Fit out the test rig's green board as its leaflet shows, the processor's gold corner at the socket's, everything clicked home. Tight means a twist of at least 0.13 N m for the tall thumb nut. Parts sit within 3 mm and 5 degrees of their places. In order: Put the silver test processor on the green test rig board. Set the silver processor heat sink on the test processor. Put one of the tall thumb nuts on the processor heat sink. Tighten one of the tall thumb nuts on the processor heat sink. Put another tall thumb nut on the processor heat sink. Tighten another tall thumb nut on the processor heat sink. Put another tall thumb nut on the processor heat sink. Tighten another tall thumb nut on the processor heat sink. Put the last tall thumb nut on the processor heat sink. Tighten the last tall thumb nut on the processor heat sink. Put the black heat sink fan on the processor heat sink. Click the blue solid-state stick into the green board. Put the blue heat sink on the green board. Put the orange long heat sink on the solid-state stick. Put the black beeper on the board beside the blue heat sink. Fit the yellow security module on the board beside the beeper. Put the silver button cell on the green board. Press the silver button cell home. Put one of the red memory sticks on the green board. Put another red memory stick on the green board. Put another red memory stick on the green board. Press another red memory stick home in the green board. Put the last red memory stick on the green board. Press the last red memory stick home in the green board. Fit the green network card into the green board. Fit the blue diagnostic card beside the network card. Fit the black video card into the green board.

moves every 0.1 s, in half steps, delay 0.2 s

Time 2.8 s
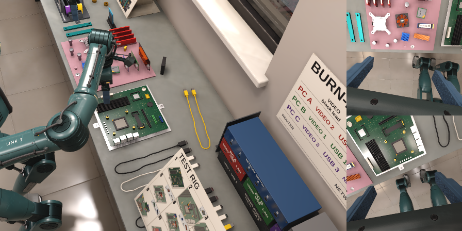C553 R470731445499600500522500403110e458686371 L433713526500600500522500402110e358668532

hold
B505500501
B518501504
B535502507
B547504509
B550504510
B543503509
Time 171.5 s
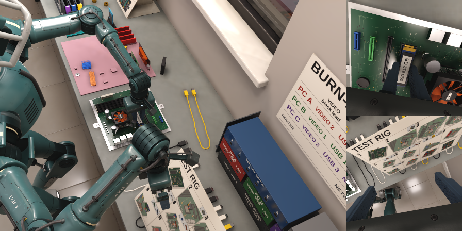C553 R519704346516599504523500403110e460689304 L500784454500600499409500459020e451709508

L500504500
L500510500
L500514500
L500514500
L500508500499498498500
hold
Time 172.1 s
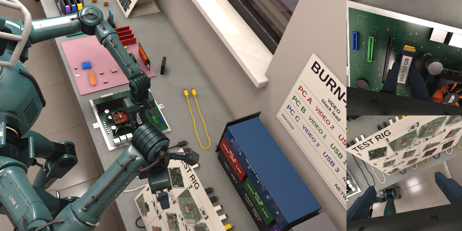C553 R519704346517599504523500403110e460689304 L500786454500600499409500459020e451710508

L501502502500500500500
hold
L500502500
L500502500500500500510
L500502500500500500508
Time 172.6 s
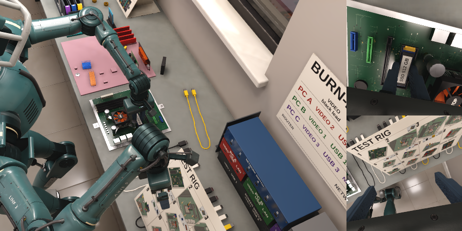C553 R519704346517599504523500403110e460689304 L500786454500600499409500458020e451710508

hold
hold
L500498500
L500490500
L500482500
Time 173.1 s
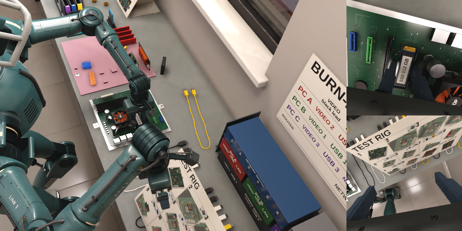C553 R519704346516599504523500403110e460689304 L500787454500600499409500458028e451711508

L500486500
hold
hold
L500500500500500500481
hold
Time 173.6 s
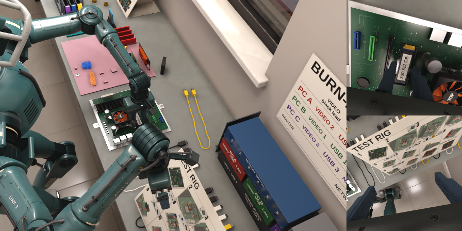C553 R519704346517599504523500403110e460689304 L500784454500600499409500458028e451709508

hold
hold
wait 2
L500506500
L498516501501500502500
L496524501
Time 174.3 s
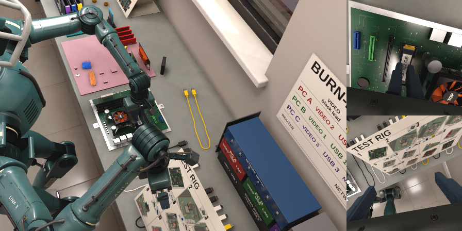C553 R519704346517599504523500403110e460689304 L500784454500600499409500458009e451709508

L496526501
L496532501500500503500
hold
hold
hold
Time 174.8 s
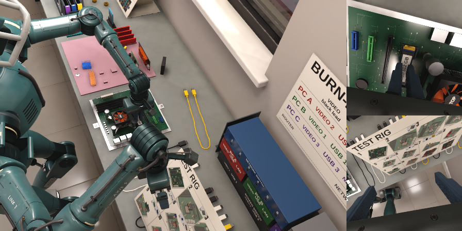C553 R519703346517598504523500403110e460689304 L499786454500600500409500458009e451711508

L498514501
L502496499500500500500
L502472499e500478503
L502444499499502498500
L498432504500504500500
L493438511500506500500
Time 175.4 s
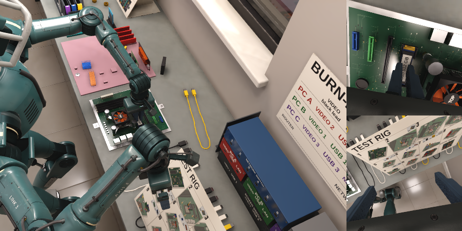C553 R519704346516599504523500403110e460689304 L500784454500600500409500458009e451709508

L475452532500506500500
L452466555500506500540
L431480581500506500540e437478582
L420490595500506500538e420482590
L410498603e406492591
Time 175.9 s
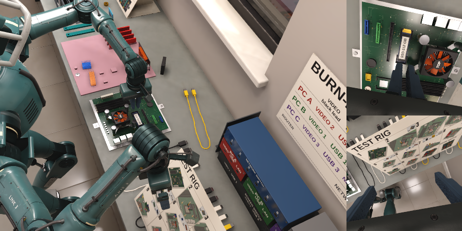C553 R519704346516599504523500403110e460689304 L494770461500600500407500463012e445702517

L409502604500504503500
L410510606500506503500
L410512606501508502500
L410514606500506500500
L411516604500506500500
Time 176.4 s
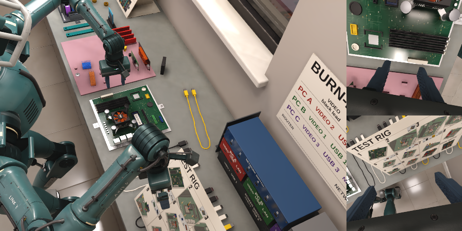C553 R519704346516599504523501403110e460689304 L472769487501600499406500467050e420700539

L410522603501506502500
L413524600501506502500
L418528594501506502500
L428530584
L450530559501504502500
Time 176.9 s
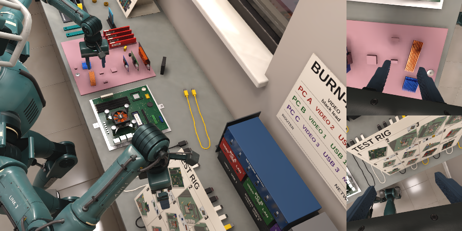C553 R519704346516599504523501403110e460689304 L449774514501600499404501473050e384707550

L470528536
L487518515
hold
hold
hold
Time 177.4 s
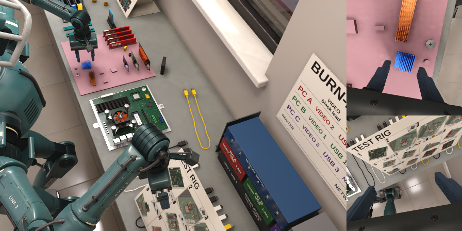C553 R519704346516599504523500403110e460689304 L437781527500600500403500475050e367710548

hold
L500518500
L500534500
L501540502
L501532502499498498500
L500518500
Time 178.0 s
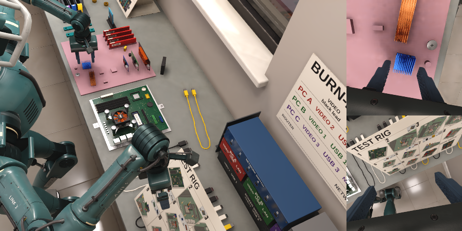C553 R519704346517599504523500403110e460689304 L437784527500600500403500475050e368710548

L500506500
hold
L500500500500500500460
L500500500500500500460
L500500500500500500460
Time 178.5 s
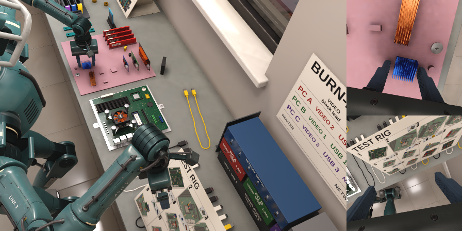C553 R519704346517599504523500403110e460689304 L438788528501600499403501475050e369710549

L500500500500500500460
hold
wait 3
L506480495
L517458486500498500500
L544448468500494500500
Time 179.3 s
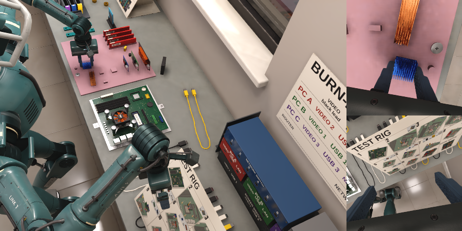C553 R519704346517599504523500403110e460689304 L438788528501600499403501475036e369710549

Re500498500 L570454450501492502500e589478507
L595468433501492502500e626470503
L609478425500492500500e644470489
L613492417500490500500
L614498419499490498500
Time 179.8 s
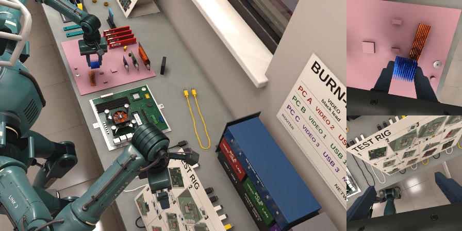C553 R519704346517599504523500403110e460689304 L451778518500600500405500470036e385706550

L614506419499492498500
L613510420499492498500
L605516423502492499500e614506432
L592520433500492497500e591506434
L567524453500494497500
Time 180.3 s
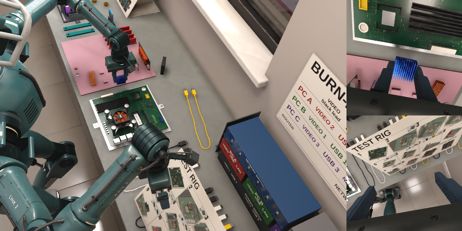C553 R519704346517599504523500403110e460689304 L481778497500600500407499462036e421704539

L539524472
L519514488
hold
hold
hold
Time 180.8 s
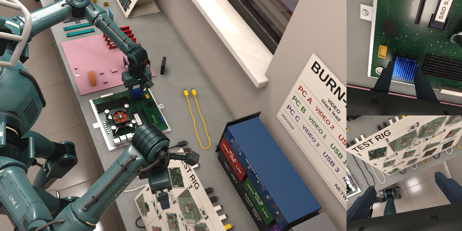C553 R519704346517599504523500403110e460689304 L496783485500600500409500458036e437707527

hold
L500504500
L500510500
L500512500
L498510501
hold
L500502500
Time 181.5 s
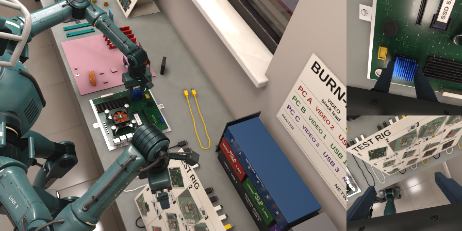C553 R519704346516599504523500403110e460689304 L496784485500600500409500458036e437708527

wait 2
L498510501500500503500
L496520501
L494530502501500504500
L492538503
L492538503
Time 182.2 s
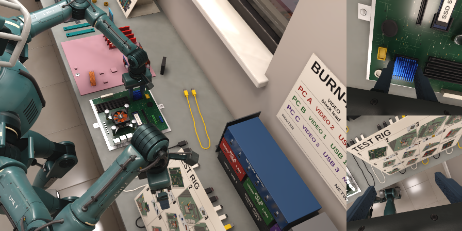C553 R519704346517599504523500403110e460689304 L496785485500600500409500458036e437708527

hold
hold
hold
L494528502
L497516502501500502500
L500506500
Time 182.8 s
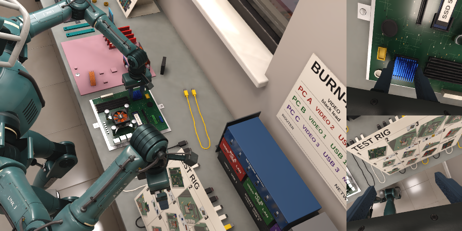C553 R518704346517598504523501403110e460689304 L496785486500600500409500458036e437709527

L502496499
L502494499500500500500
hold
hold
L500500500
hold
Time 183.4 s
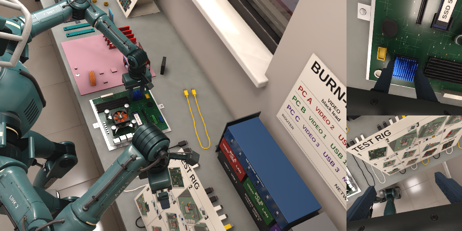C553 R519704346516599504523500403110e460689304 L496785486500600500409500458036e437709527

hold
hold
L500500500500500500510
L500500500500500500508
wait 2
L498498501
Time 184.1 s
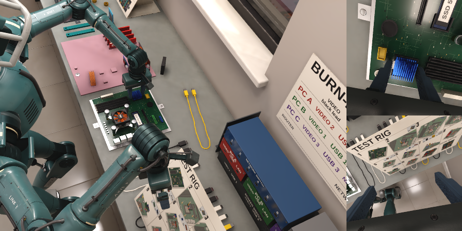C553 R519704346517599504523500403110e460689304 L496785485500600500409500458044e437709527

L497484502
L492466503
L467460516500504500500
L437468529500508500490
L405478544500510500500
L385488551500512500500
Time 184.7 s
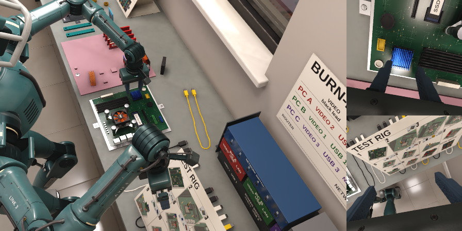C553 R519704346516599504523501403110e460689304 L491779488500600500408500460043e434706530

L376498556500512500500e385494561
L375506557500512503500
L382510554500512503500
L393516548500512503500
L421522536500510500500
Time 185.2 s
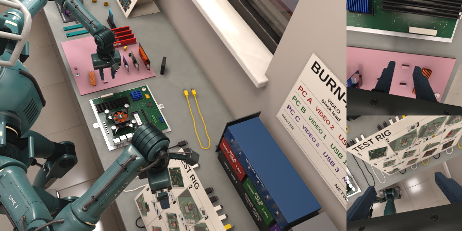C553 R519704346516599504523500403110e460689304 L461777502501600500405501470034e407704546

L450524524
L476518511
hold
hold
hold
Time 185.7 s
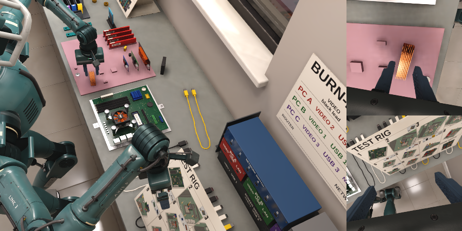C553 R519704346516599504523500403110e460689304 L446782508501600500403501475034e386708550

L500516500
L501532502
L501536502
L501530502
L500518500
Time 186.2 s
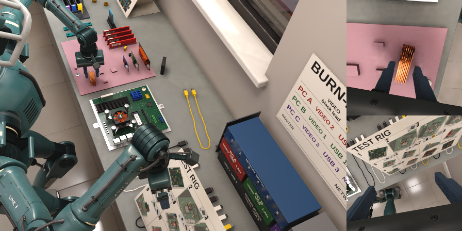C553 R519704346517599504523500403110e460689304 L446786509501600500403501475034e387708550

hold
hold
L500500500500500500466
hold
hold
hold
